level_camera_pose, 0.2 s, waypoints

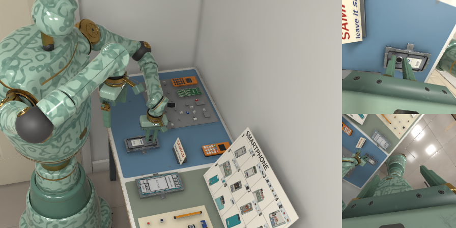R -105 955 998, -1 100 0, -31 0 -95, 110. L 11 1415 1317, -9 99 -5, -96 -10 -24, 19. Base. Camera 1465, 5 69 72, 100 -7 0
R474739499499600500469500405110 L503854579491599495404490476019 B500500500

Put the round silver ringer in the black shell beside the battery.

R474739500500600500469500405110 L502855581491599496404490475016
